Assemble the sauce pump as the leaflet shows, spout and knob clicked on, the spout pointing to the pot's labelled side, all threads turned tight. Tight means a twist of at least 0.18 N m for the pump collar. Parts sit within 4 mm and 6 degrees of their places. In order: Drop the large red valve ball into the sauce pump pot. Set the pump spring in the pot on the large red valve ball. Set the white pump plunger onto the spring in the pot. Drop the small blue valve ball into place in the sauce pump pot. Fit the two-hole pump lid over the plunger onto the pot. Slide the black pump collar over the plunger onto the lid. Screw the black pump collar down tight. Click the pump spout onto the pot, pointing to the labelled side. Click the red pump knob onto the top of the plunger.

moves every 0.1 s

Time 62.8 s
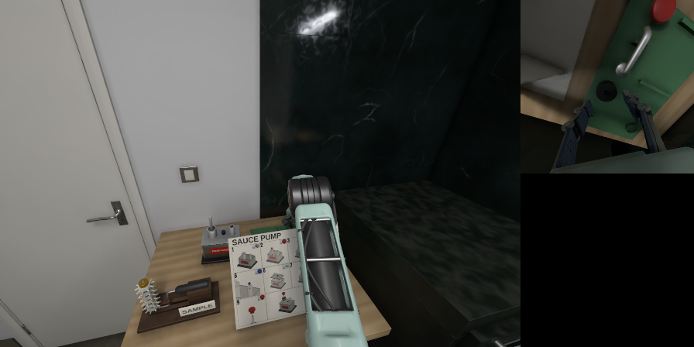C524 R545664430511599513421500561069e527554344

R500510500
R500517500
R500521500
R500519500
R500513500
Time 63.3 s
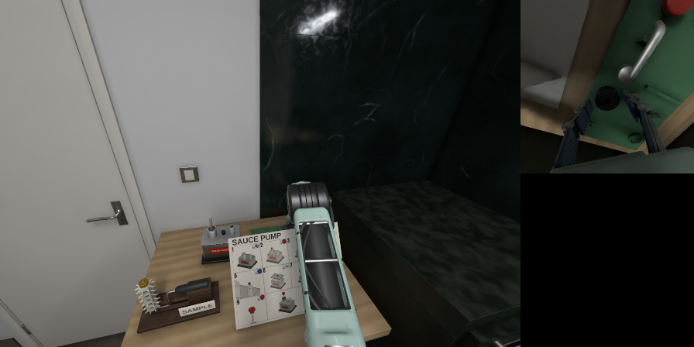C524 R545673430511599513421500561069e527559346

R500506500
hold
hold
hold
R500500500500500500476
hold
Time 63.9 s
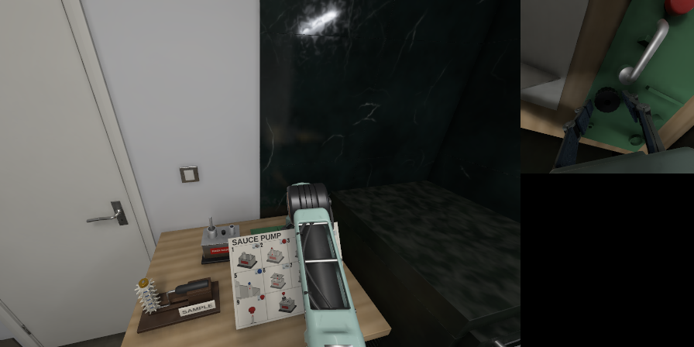C524 R545674430511599513421500561062e527560347

hold
hold
hold
hold
R500497500
